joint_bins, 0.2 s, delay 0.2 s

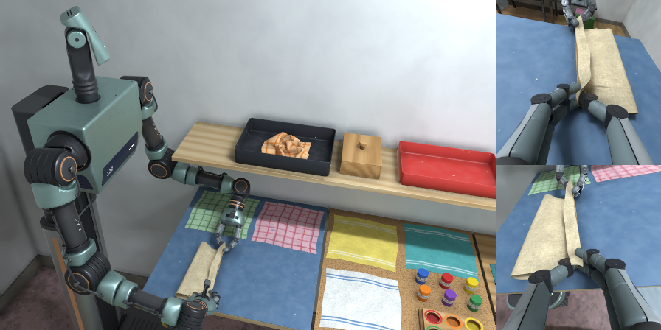R joints 7 9 74 62 -91 -3, 433 -117 806, -7 80 -59, 99 1 -11, 0, tips 0 -5 146, 12 3 147, -12 5 148. L joints 5 8 78 61 -90 -2, 422 108 805, -6 -80 -60, -99 -1 11, 0, tips 0 4 145, 12 -4 148, -12 -1 146. Torso joints 781. Base. Camera 759 -1010 1975, -19 80 -56, 97 24 2

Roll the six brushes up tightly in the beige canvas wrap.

127 128 129 129 132 122 0 128 120 132 128 135 131 128 135 131 126 128 130 128 133 122 0 128 136 132 128 121 131 128 121 131 128 128 128 128
